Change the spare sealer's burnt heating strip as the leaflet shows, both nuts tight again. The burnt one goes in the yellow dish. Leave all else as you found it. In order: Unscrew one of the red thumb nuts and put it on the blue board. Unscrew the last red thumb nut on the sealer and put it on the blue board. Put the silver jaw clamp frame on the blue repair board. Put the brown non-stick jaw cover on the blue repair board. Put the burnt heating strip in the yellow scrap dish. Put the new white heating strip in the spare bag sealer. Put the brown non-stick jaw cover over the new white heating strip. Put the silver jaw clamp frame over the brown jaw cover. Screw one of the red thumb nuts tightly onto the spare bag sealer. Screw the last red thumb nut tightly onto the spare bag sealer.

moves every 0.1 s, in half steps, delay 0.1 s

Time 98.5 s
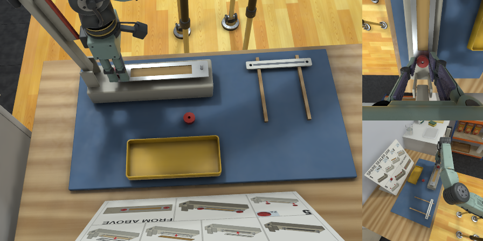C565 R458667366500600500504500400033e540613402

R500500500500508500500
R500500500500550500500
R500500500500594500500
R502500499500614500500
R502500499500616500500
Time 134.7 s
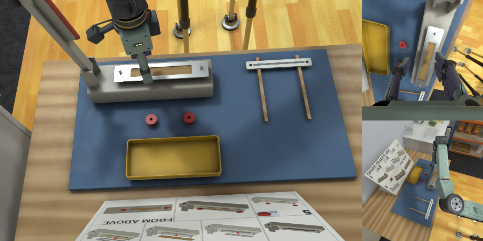C565 R474657363500600500481500598058e551622401

R498514517501524502500
R499516506503508500500e504498502
R500512500502502499500
hold
hold
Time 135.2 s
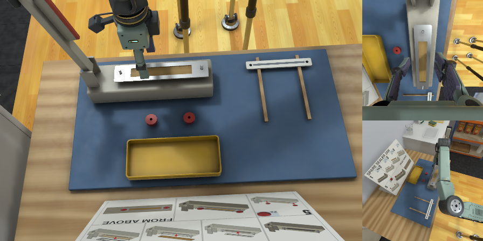C565 R474660366500600500497500600058e553622401

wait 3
R500518500
R500536500
R500544500
R500538500
R501526502
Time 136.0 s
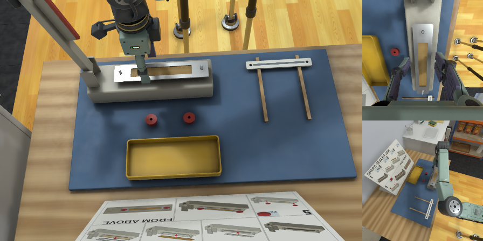C565 R474666366500600500497500600058e554625401

R500516500
hold
R500502500
hold
hold
R500500500500500500480
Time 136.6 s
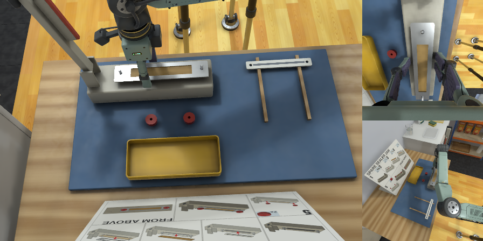C565 R474670366500600500497500600058e555627400

hold
hold
hold
hold
hold
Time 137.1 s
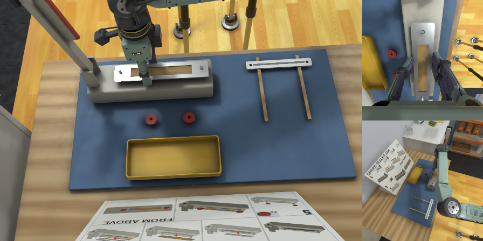C565 R474670366500600500497500600043e555627400

hold
R500500500500500500493
R500498500500500500504
R500490500
R500480500
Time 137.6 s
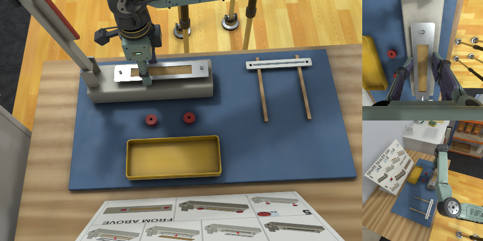C565 R474670366500600500497500600043e555627400

R500474500
R500474500
R500474500
R500476500
R500484500
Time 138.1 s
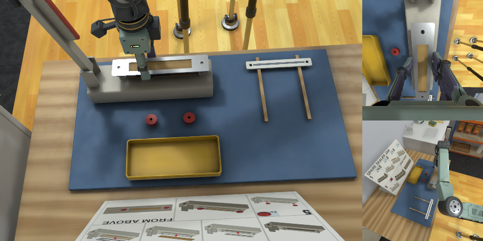C565 R474663366500600500497500600043e554624401

hold
hold
hold
R500506500
R500510500
hold
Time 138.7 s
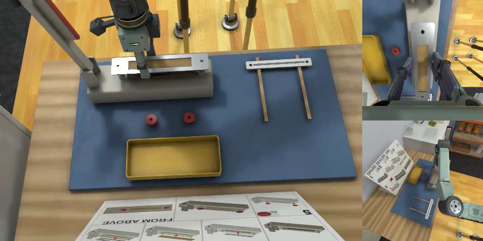C565 R474663366500600500497500600043e554623401

hold
hold
hold
hold
hold
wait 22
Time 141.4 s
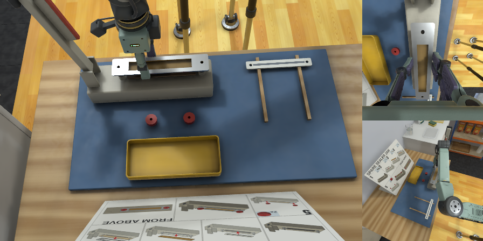C565 R474663366500600500497500600043e554623401

hold
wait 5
R523500494
R550500486
R578500479
R592500475
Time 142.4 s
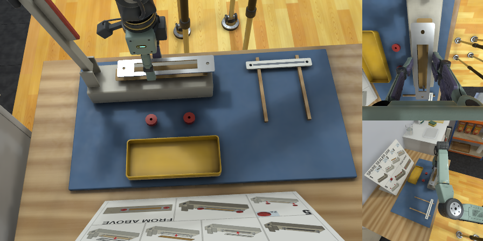C565 R479663365500600500497500600043e558624402

R603500471e570486536
R603500471e564480538
R604498473
R603500471
R603500471
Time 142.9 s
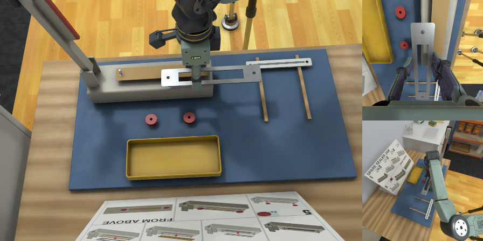C565 R505663357500600500497500600043e575622410

R601500473
R603502471
R601508473500498500500
R597526474
R586546477
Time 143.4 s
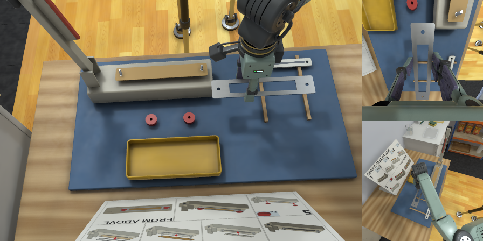C565 R533664350499600500497500600043e587625418

R575562478
R565568481
R538562490
R517550496
R506536498
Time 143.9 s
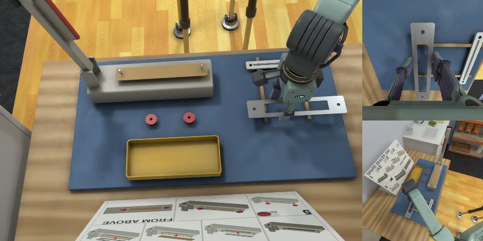C565 R551679344499600500496500600043e595634422

R500522500
R498510501
R500502500
hold
hold
R500502500500500500514
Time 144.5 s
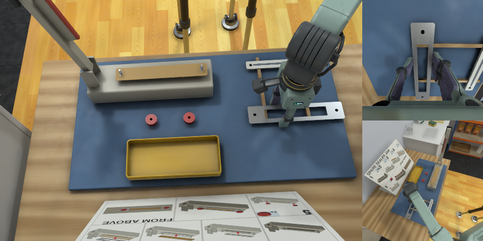C565 R552685344500600500496500600043e595636422

R500502500500500500511
R500500500
hold
hold
hold
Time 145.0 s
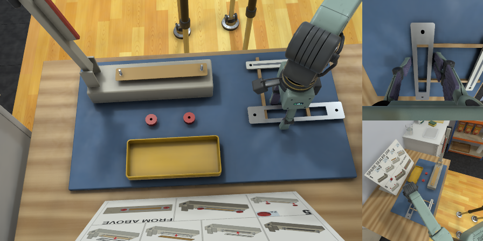C565 R552685344500600500496500600054e595636422

R497476500500500500494
R491450502497500500500
R463428509480500498500
R433420515461500496500
R415418519450500499500
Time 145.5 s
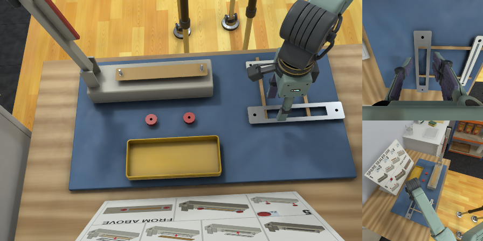C565 R547674345501600490496510599048e595632423

R411424520450502502500e515472529
R409432521454502506500e509478521
R405440522459502510500e500480510
R400458526474502513500e484484490
R399476527493504513500e468488469
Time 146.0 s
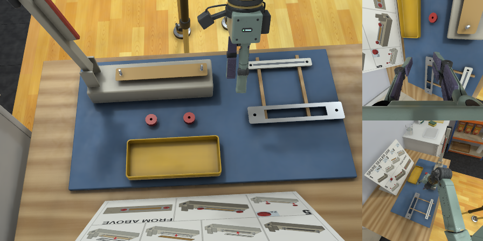C565 R522655351497587450496550587048e598623430

R396488527502504512500e459490459
R394492528506504511500
R397498529521504507500
R397504531535502502500
R400510532545502495500
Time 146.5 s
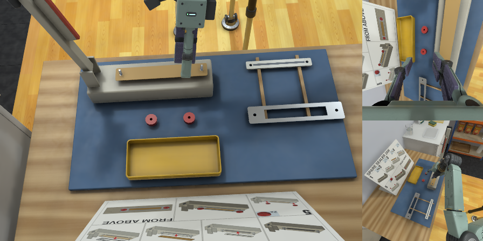C565 R494653359488590459494541591048e585619419

R406514529548502490500
R422524527548500487500
R447532520543500483500
R472528510527500489500
R490520503
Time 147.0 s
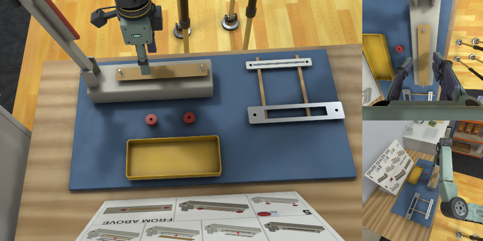C565 R474659366500600499497501600048e556617404

R501512502
R502504499
hold
hold
hold
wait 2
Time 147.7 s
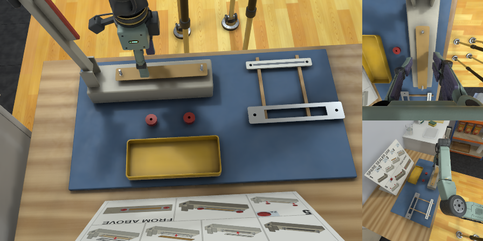C565 R474661366500600500497500600048e554618403

R500520500
R501538502
R500544500
R500536500
R500526500
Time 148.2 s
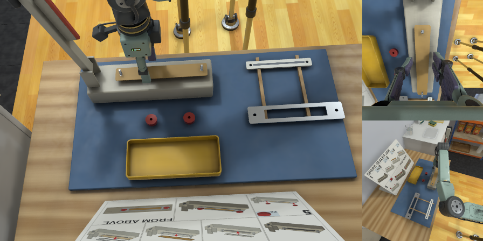C565 R474668366500600500497500600048e555621402

R500516500
R500506500
R500502500500502500500
hold
hold
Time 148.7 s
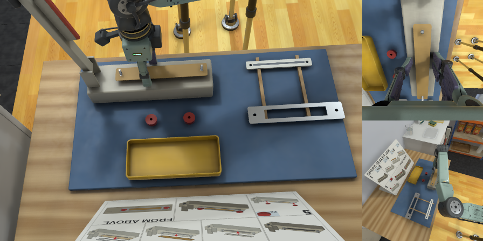C565 R474671366500600500497500600048e556623402

R500500500500500500480
hold
hold
hold
hold
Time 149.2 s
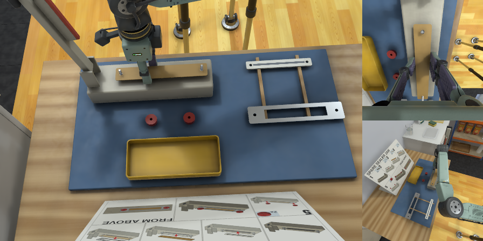C565 R474671366500600500497500600033e556623402

hold
R500498500500500500493
R500490500500500500504
R500480500
R500476500
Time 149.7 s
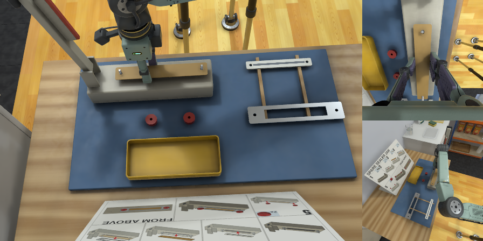C565 R474669366500600500497500600033e555623402

R500474500
R500474500
R500476500
R500486500
hold
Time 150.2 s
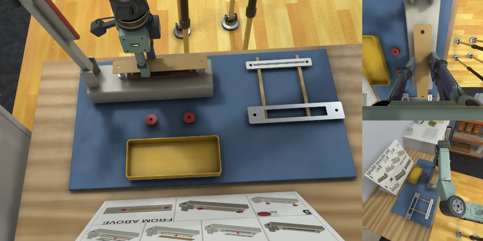C565 R474663366500600500497500600033e554620403

R500500500
hold
R504498499
R526500500
R553500499500498500500
R580500497
R599500495
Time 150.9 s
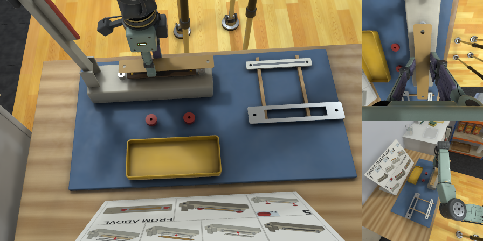C565 R479663366500600500497500600033e559619404

R609502495
R612502495e580518539
R613502497
R610502496
R610500496
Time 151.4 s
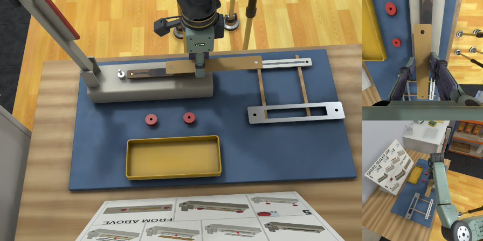C565 R507663365499600500497500600033e581623414

R610500496e559494555
R609500495e553482560
R607502496e547490555
R604514496
R594532496
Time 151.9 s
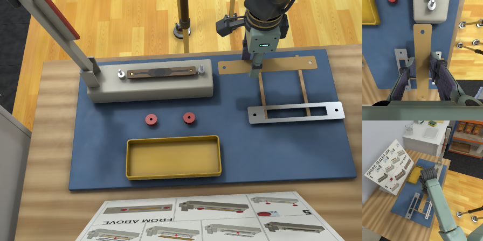C565 R536663364500600500497500600033e596622428

R564562497
R530584499
R510580500
R504558499
R502540499
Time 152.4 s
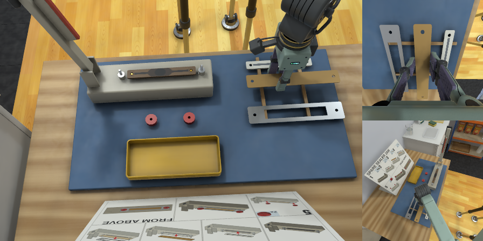C565 R551679363500600500497500600033e604631434

R500526500
R500512500
hold
hold
R500502500500500500514
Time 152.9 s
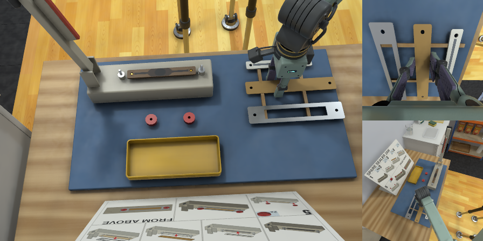C565 R551685363500600500497500600033e605634434

R500502500500500500511
hold
hold
hold
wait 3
R498474501500500500492
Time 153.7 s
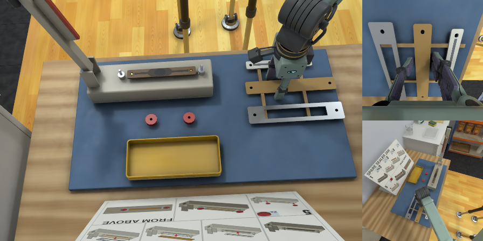C565 R551685363500600500497500600044e605634434

R490446500497500500500
R460426498479500499500
R428420499459500497500
R412422502452500498500
R406426501451500503500
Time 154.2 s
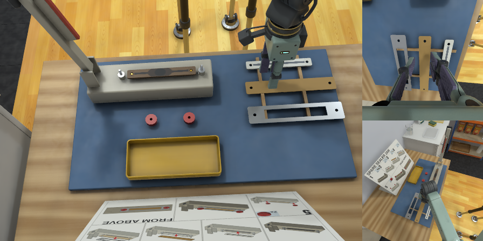C565 R543671363501599484497516599036e604627436

R402434499455502508500
R400442500463504512500
R394460503478504515500
R391478505496504514500e452488446
R391492505516502507500e431486427
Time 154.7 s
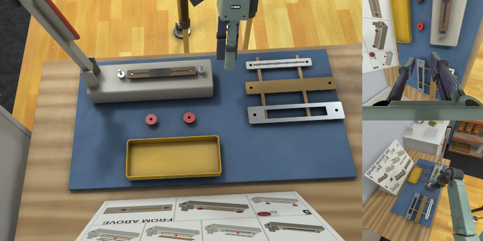C565 R517655363494587451495548587036e599618434

R393500507532502505500e410500410
R394506508543502499500e393514401
R397512509548502492500e375510408
R414520508548502487500
R439528508544500485500e397494455
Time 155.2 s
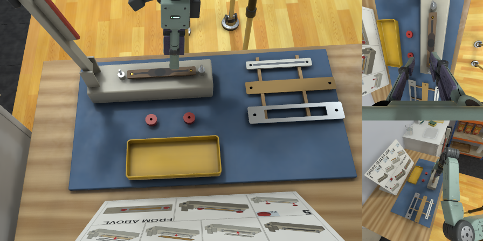C565 R488655365493597479496521598036e573618411

R470526504527500492500e444496478
R490520500
R503512500500500500500
hold
hold
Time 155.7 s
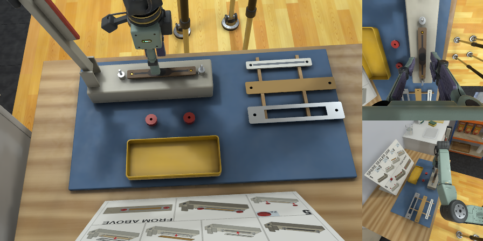C565 R480661367500600500497500600036e559618405

hold
R500500500
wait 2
R499518498
R499536498
R502544499
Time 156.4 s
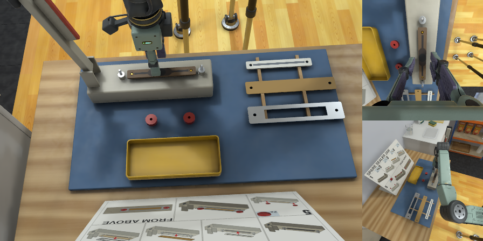C565 R480663366500600500497500600036e560619404

R501538502
R500526500
R499516498
hold
hold
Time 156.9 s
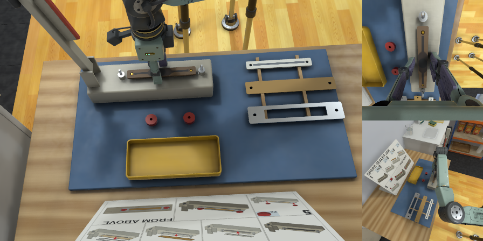C565 R480671366500600500497500600036e561623404

hold
R500500500500500500480
hold
hold
hold
hold
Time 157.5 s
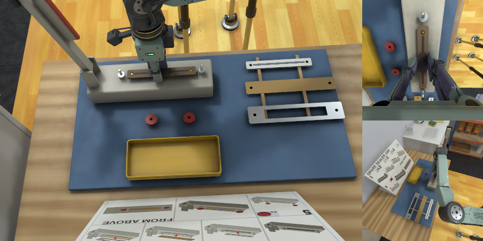C565 R480671366500600500497500600022e561623404

hold
hold
R500500500500500500493
R500492500500500500504
R500476500
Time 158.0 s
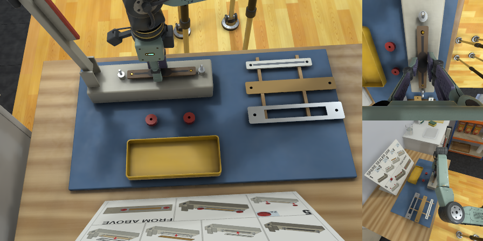C565 R480671366500600500497500600021e561623404

R500464500
R498462501
R500472500
R500486500
hold
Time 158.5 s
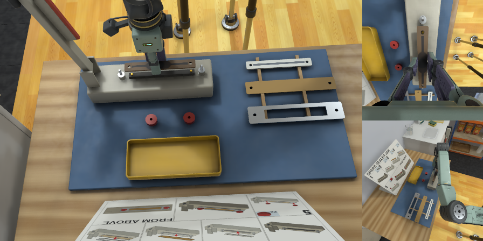C565 R480663366500600500497500600021e560619404

hold
hold
R504502476
R507502448497500500500
R511504422494500499500
R513506405493500501500
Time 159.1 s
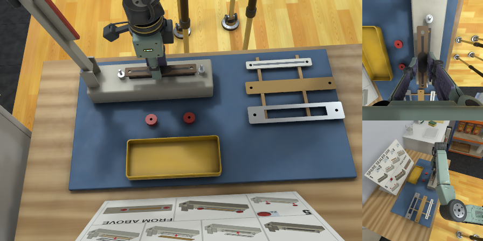C565 R481663361500600500497500600021e558620404

R515512393493500501500
R515522393492500499500
R515528393489500499500
R514532399490502500500
R513544410492502499500
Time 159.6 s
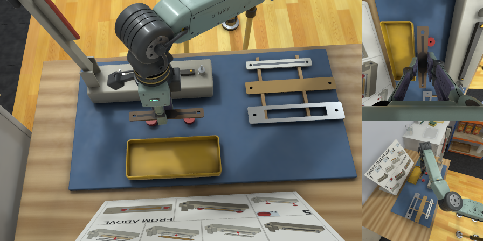C565 R484667334500600494497506600021e547624399

R509558428
R505560455494500499500
R502554480
R500540497
R500528500
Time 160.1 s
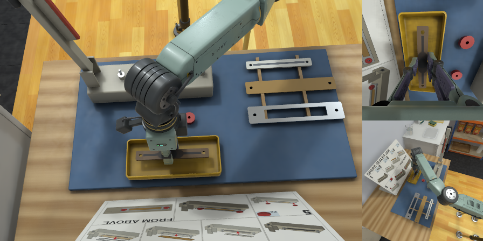C565 R486681319500600490498510599021e539632396

R500514500
hold
hold
hold
R500500500500500500515
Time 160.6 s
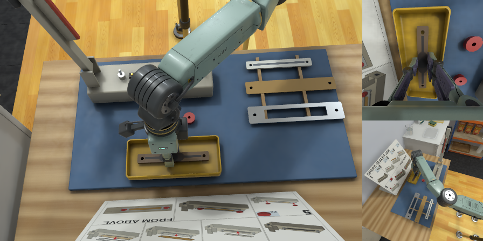C565 R486685319500599490498510599021e541633396

R500500500500500500509
hold
hold
hold
hold
R501476502498500501506
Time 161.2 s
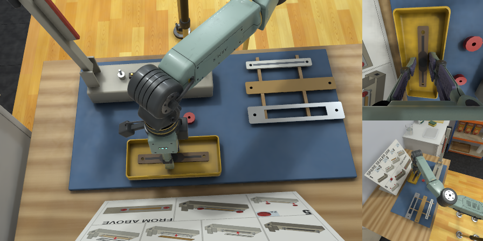C565 R486684319500599490498510599030e541633396

R505452503494500502500
R523440520483500504500
R542446536472500507500
R558448546465500510500
R565448556462500510500
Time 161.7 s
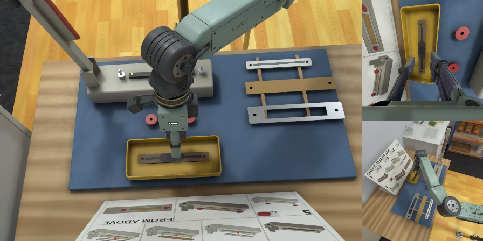C565 R492672324496597474497526597036e555627400

R570450565462500507500
R572454568467500503500e616482584
R575456568477500500500
R574462566492498496500
R575472568501498494500
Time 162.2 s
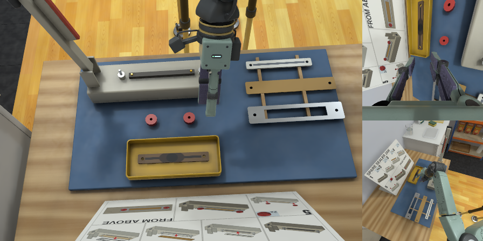C565 R511660341493585448495552585036e588620421

R578486571504498492500
R579500570507498492500
R579510570507498492500
R579518573514496492500
R579522573527496492500
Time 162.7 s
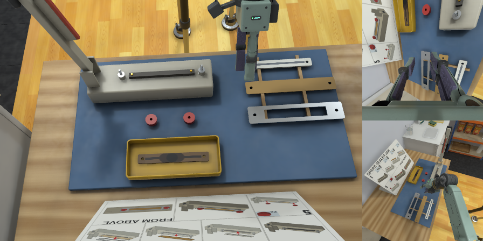C565 R532658359499587450497550587036e603618440

R579528573539498494500
R576536572550498498500
R563546562552500501500
R540556540552500504500
R520556522543500506500
